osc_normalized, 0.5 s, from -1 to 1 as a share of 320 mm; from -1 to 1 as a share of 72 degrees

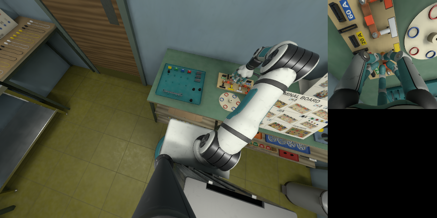R 678 -211 76, 0 0 -100, -31 95 0, 20, tips 0 -18 147, 17 -6 146, 10 15 146, -11 14 146, -17 -5 146. Base. Camera -3 201 818, 35 10 -93, 28 -96 0

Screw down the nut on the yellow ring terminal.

[0.001, 0.023, 0.005, 0.001, -0.002, 0.453, 0.75, 0.000, 0.000, 0.000, 0.000, 0.000, 0.000, 0.000, 0.000, 0.000, 0.000, 0.000, 0.000, 0.000, 0.000, 0.000, 0.000, 0.000, 0.000]
